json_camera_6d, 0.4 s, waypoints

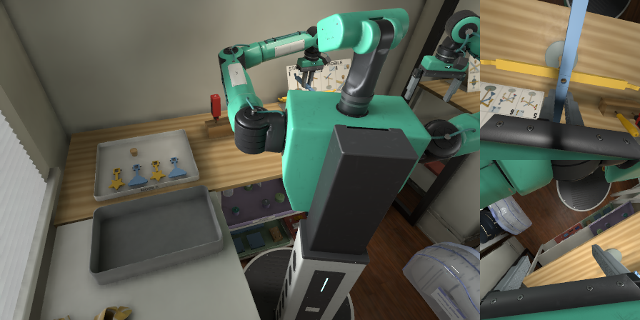R 601 -204 892, -2 75 66, -100 -7 5, 110. L 306 -349 1285, -3 75 66, -95 19 -26, 17. Base. Camera 890, 2 -75 -66
{"right": {"position": [0.601, -0.204, 0.892], "rotation": [-0.087, 0.657, -0.749, -0.996, -0.071, 0.054], "gripper": 0.110}, "left": {"position": [0.306, -0.349, 1.285], "rotation": [0.319, 0.632, -0.707, -0.948, 0.193, -0.255], "gripper": 0.017}, "base": [0.000, 0.000, 0.000]}

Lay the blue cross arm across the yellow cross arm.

{"right": {"position": [0.601, -0.204, 0.892], "rotation": [-0.087, 0.655, -0.750, -0.996, -0.073, 0.051], "gripper": 0.110}, "left": {"position": [0.304, -0.349, 1.284], "rotation": [0.312, 0.632, -0.710, -0.950, 0.188, -0.250], "gripper": 0.000}, "base": [0.000, 0.001, 0.000]}
